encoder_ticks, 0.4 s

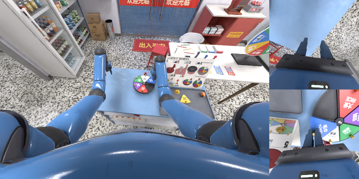R joints 0 32 74 0 -107 -9, 621 -211 111, 0 0 -100, -16 99 0, 10. L joints 1 40 71 0 -111 12, 653 224 164, 0 0 -100, -23 97 0, 44. Torso joints 750. Base. Camera 98 -2 809, 50 -2 -87, -3 -100 0
2043,2417,2895,2047,831,1949,10,2058,2504,2851,2049,789,2189,44,750,0,0,2048

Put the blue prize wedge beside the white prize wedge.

2034,2423,2846,2047,878,1931,0,2058,2504,2851,2050,789,2189,44,750,0,0,2048
